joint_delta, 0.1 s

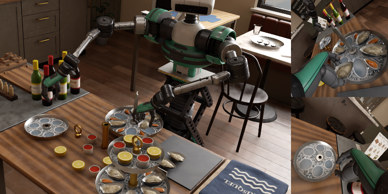R joints 91 44 -107 63 -117 52 -116, 659 -370 138, -1 0 -100, 87 -50 -1, 16, tips 15 31 124, 24 62 125, 7 62 125, -10 40 66, -21 39 60. L joints 96 43 -113 90 121 -41 -48, 495 96 133, -1 1 -100, -22 98 1, 49, tips 15 -15 124, 24 -79 125, 7 -78 125, -10 -41 60, -21 -40 54. Torso joints 323. Base. Camera 1738 945 1061, -73 -50 -46, -60 79 9

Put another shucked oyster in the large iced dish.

R499500500500499499501501t500500500i501500500m500500500r500500500l500500500 L551424419507409623753486t500495499i500503499m500503499r500500500l500500500 B500500500
